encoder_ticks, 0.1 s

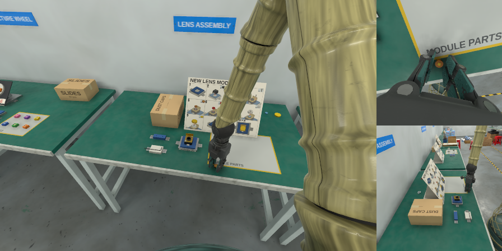R joints 138 8 -1 129 -27 -10 75, 558 -266 19, 0 0 -100, -81 -59 0, 28. Torso joints 610. Base. Camera 132 -21 667, 73 -19 -65, -25 -97 0
3619,2137,2032,3510,1735,1929,2900,28,610,0,0,2048

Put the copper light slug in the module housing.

3623,2138,2033,3510,1736,1925,2899,24,610,0,0,2048
